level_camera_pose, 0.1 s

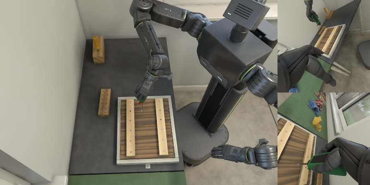R 19 952 592, -19 97 11, -46 1 -89, 37, tips 17 2 104, 20 51 108, 2 52 108, -12 51 103, -28 44 93. L 370 976 307, 0 100 0, 88 0 -47, 81, tips 13 10 103, 18 -89 104, 3 -90 105, -11 -90 102, -24 -88 86. Base. Camera 1993, 0 84 54, 100 0 0
R505738398481597511454501411037t500500500i500500500m500500500r500500500l500500500 L592744327500600500588500453081t500500500i500500500m500500500r500500500l500500500 B500500500

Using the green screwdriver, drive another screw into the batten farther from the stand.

R522738392480597510458501409022t502514498i498489496m501494498r501494498l505500500 L593744327
